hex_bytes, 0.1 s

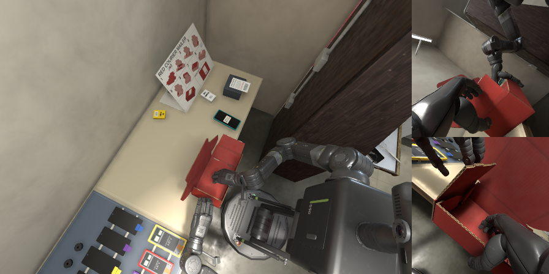R 111 996 156, -2 100 -4, -95 -1 31, 68, tips 15 5 125, 21 89 125, 4 87 125, -13 89 122, -28 91 109. L 19 903 41, 3 67 74, -37 70 -61, 57, tips 15 -11 124, 21 -82 125, 4 -83 125, -13 -84 121, -28 -85 109. Base. Camera 1873, 2 92 39, 100 -2 0

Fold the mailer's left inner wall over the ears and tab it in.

80080080080080080041D8008008008008008008008008008008008008008008007ED7E589E70980086D67A800800800800800800800800800800800800800800800800800800
